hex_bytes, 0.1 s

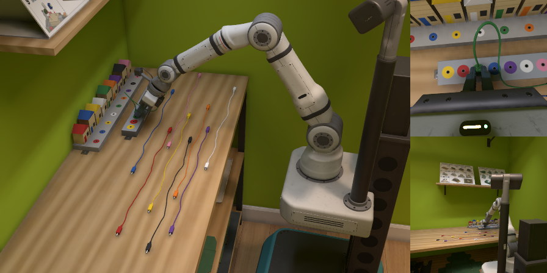R -257 1034 1644, -56 82 12, 20 0 98, 10. Base. Camera 1080, -1 57 82, 100 1 0

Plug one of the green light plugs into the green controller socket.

7FB80080B800800800CD0800800800
